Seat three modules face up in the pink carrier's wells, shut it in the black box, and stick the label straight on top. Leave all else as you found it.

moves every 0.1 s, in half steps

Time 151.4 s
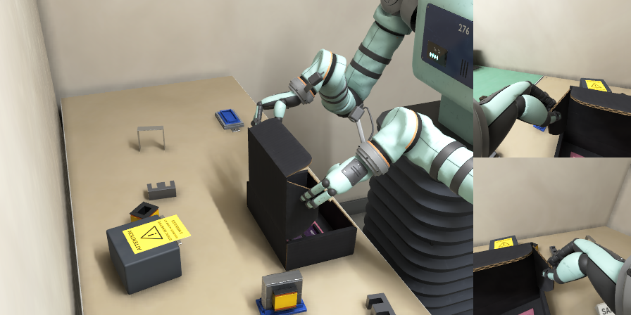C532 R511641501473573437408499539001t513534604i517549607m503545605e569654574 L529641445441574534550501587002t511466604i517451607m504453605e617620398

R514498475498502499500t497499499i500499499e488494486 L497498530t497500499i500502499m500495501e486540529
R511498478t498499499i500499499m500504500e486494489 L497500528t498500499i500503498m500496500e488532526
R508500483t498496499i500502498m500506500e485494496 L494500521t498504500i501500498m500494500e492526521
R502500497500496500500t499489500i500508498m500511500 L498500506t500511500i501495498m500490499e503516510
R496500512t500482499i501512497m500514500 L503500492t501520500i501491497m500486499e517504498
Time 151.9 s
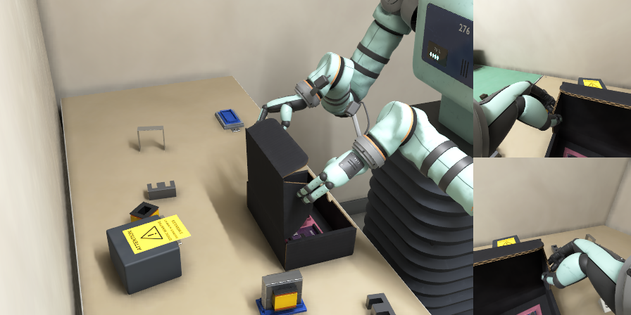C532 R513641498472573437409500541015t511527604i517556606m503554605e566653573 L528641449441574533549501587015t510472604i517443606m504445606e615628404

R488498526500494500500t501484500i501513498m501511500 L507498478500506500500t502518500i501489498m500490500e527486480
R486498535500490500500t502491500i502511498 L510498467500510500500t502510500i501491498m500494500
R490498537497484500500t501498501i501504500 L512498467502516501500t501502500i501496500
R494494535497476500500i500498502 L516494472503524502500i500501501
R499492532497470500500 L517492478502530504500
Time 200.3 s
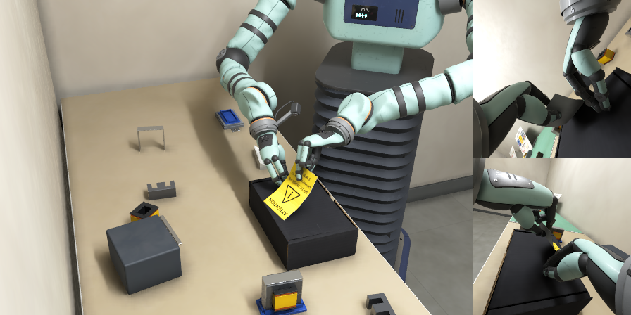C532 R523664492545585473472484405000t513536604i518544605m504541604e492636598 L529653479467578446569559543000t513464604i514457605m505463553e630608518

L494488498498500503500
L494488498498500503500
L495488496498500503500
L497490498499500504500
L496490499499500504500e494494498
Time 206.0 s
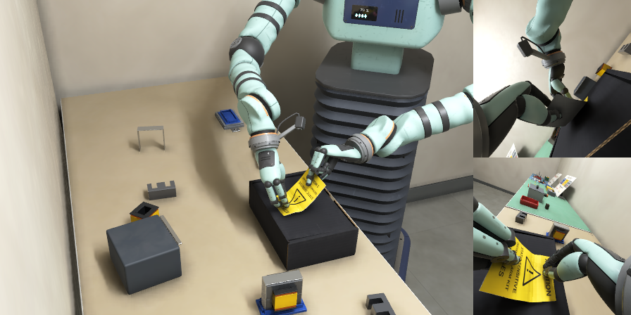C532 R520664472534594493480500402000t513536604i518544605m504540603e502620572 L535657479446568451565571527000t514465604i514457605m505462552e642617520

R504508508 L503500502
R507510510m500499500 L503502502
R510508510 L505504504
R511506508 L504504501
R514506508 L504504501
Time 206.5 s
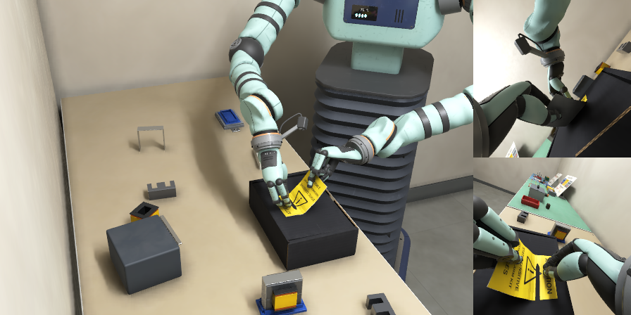C532 R522665474533594493480500402000t513537604i518543605m504538602e502621573 L536658479447569451565570528000t513465604i514457605m505462552e642618520

R515506506 L502506501
R515506506t500503499i499498499m500502502 L502506501
R515506506t500505499i499497499 L502506501
R514506508t501509497i499494498m500501502 L500506500
R514506508t501511496i499492497m500500501 L500504500e494500501
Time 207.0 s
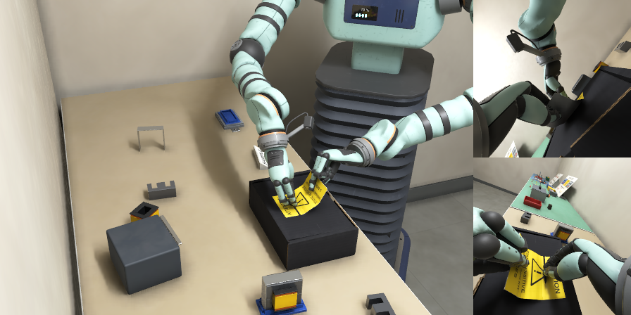C532 R525665475533594493480500402000t513537604i518544605m504538602e502622573 L537660480447569451566570528000t513465604i514457605m505462552e643619521

R514506508 Le496498499
R512506507
R512508507 L497500500
R511508506
R509508504i500492497
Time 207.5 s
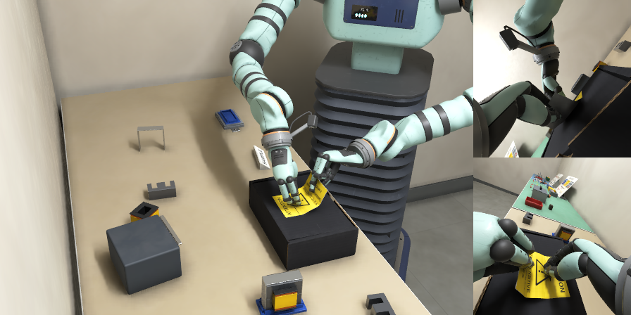C532 R527665476533594493480500402000t512539604i517545606m504539603e502623574 L537661480447569451566570528000t513466604i514458605m505462552e643619521

hold
R508508503
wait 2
R506508502
R503508502 L498498499500500503500
R500508500
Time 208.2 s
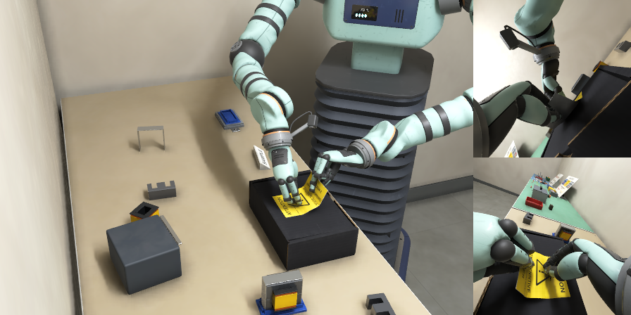C532 R527665476533594493480500402000t513539604i518545606m504538603e502623574 L537661480447569451565571528000t513466604i514458605m505462552e643619521

R496508499 Lt502492497i501507497
R492508497 Lt500497499i500502499
R490508497 L497496498499502502500t500501500i500499500
R488508496 Lt500502500i500499500
R487506498 L498496499t500503500i500498500
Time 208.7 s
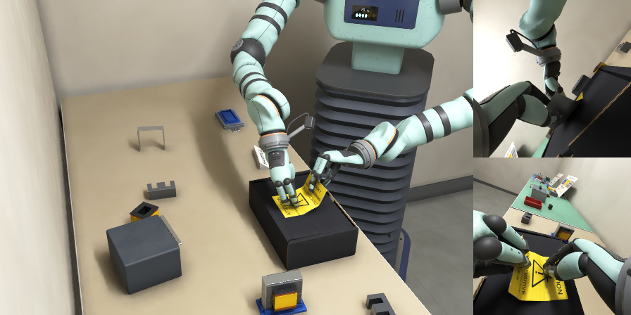C532 R525665474534594494480500402000t514539604i518545606m504536601e502622573 L537660479446568451565571527000t513467604i514456605m505462552e642620521

R487506498 L497496500i500498500
R486506499 L497496500t499506500i499493500m500500501
R487506500 L497496500t499513500i499488500m500500502
R490506500 Lt499515499i499488500m500501506
R492508501 Lt499513499m500503506
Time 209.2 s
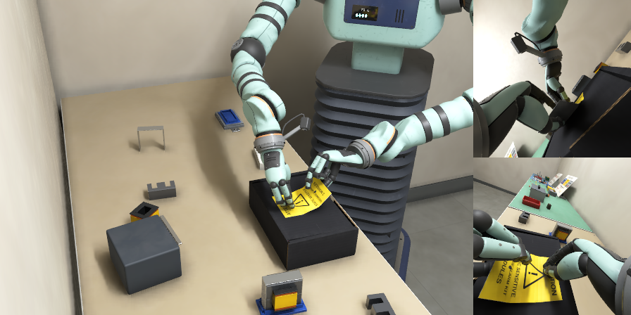C532 R523665473534594493480500402000t514538604i518545606m504536601e502621572 L536660479446568451565571527014t513480604i513445605m506463556e642620521

R496508502 Lt499509499m500501506
R499508504 Lm500499503
R504508505 Lm500499503
R508508506 Lt500497501
R510508507 Lt501494501
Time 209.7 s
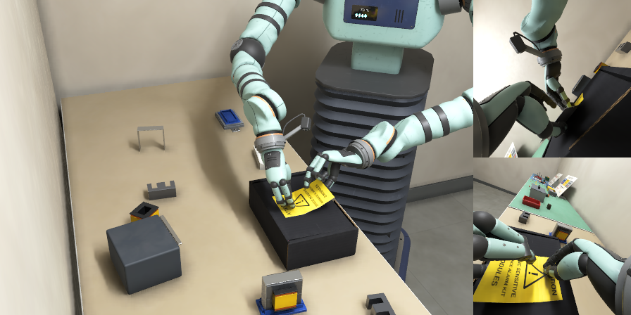C532 R523665474533594493480500402000t513539604i518545606m504536601e502621572 L536660479446568451565571527020t512485604i513442605m506463561e642620521

R511508508 Lt501493501m500500501
R514508508
R514508508
R512508507 L504496501
R511508506 L506496502
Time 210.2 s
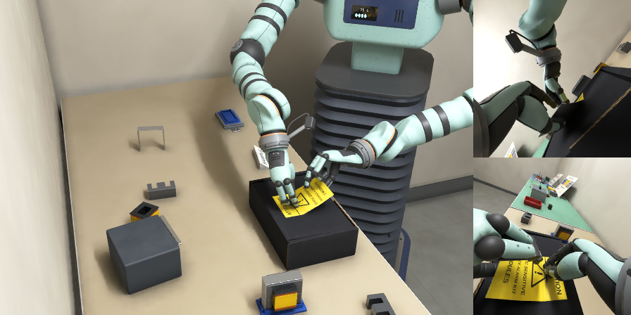C532 R525665474533594493480500402000t513540603i518545606m504536601e502622573 L536660479446568451565571527014t513479605i513442605m506463562e642620521

L506498502
L506498502
hold
L504496501
L506496502
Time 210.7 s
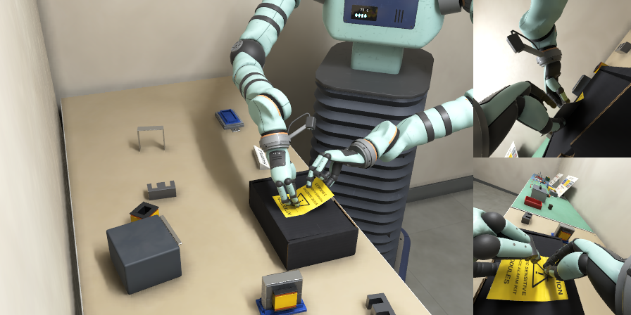C532 R526665474533594493480500402000t513540603i518545606m504536601e503622573 L537660480446568451565571527014t513479605i513442605m506463562e644620521

L505498504
L505498504
hold
L504498501
hold
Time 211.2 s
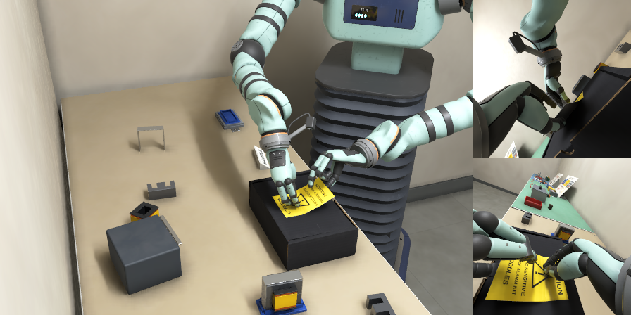C532 R526665474533594493480500402000t513540603i518545606m504536601e503622573 L538660480446568451565571527014t513479605i513442605m506463562e645620521

hold
hold
R506508505 L504496501
L509496502
R506506505 L513496502
R508506506 L518496503
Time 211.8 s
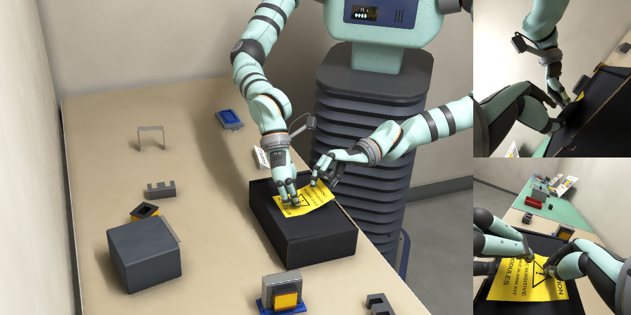C532 R526665475533594493480500402000t513540603i518545606m504536601e503623573 L540660480446568451565571527014t513479605i513442605m506463562e646620521

R511506508 L524496501
R513506510 L532492497e526490495
R517506510 L539488491e530484493
R523506510 L542484487t500504500i500496500
R524506511t501507497 L545480483t500509500i500491500
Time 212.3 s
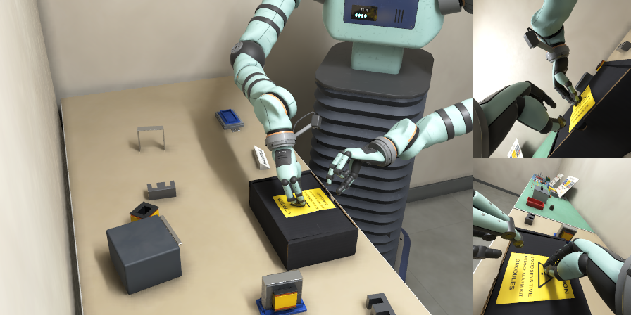C532 R529665476533594493480500402000t513540603i518545606m504537602e503624574 L549658478446568451565571527014t513480605i513442605m506463562e655617520

R526508512 L544476481t500513500i500488500
R524508511 L543472479t500510500
R524506511 L542470481
R524506511 L542470481e534474495
R524506511e502504501 L539472481
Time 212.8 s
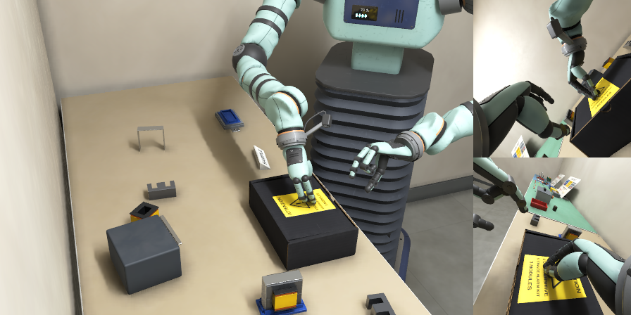C532 R535666478533594493480500402000t513539603i518545606m504536601e504626575 L560651473446568451565571527032t513492605i513430605m506463562e666611519

R523506512e502502501 L531478486
R522506511 L520484490
R523506510 L511490496
R524506511
R524506511
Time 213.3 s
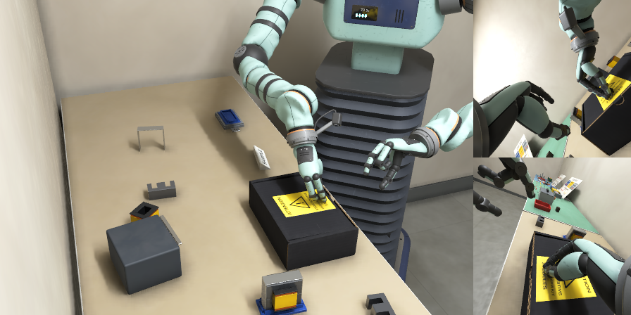C532 R541666480533594493480500402000t513539603i518545606m504536601e504627575 L565648470446568451565571527032t513492605i513430605m506463562e670608519

R522506511
R520506510
R516506509
R506504505
R496504502
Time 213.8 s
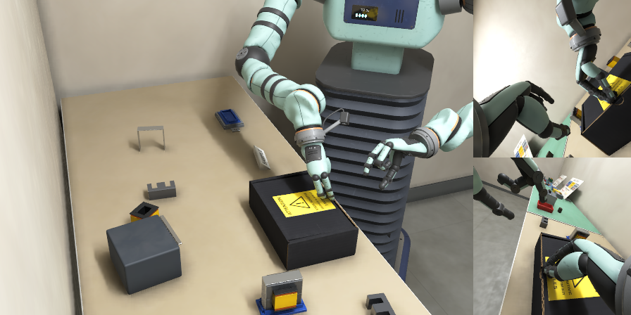C532 R545666481533594493480500402000t513539603i518545606m504536601e506628575 L565648470446568451565571527032t513492605i513430605m506463562e670608519

R486504499
R478504496
R472504494
R469504494
R469504494
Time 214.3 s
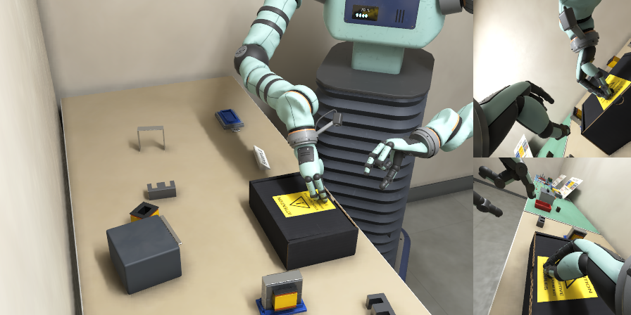C532 R540666479534594494480500402000t514539604i518545606m504535601e504626575 L566648470446568451565571527032t513492605i513430605m506463562e670608519

R469504494
R469504494
R469504494
R469504494
R469504494
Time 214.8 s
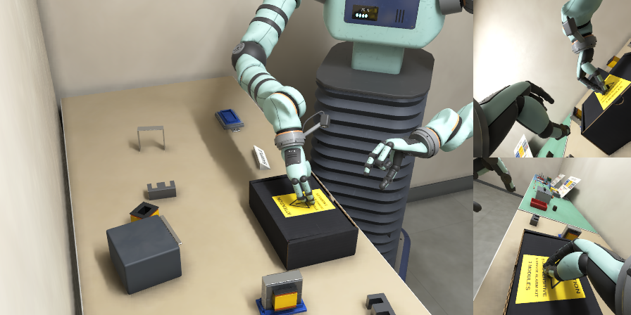C532 R533666477534594494480500402000t514539604i518545606m504535601e503624574 L566648470446568451565571527032t513492605i513430605m506463562e670608519

R471504496
R471504496
R469504494
R470504493
R472504494
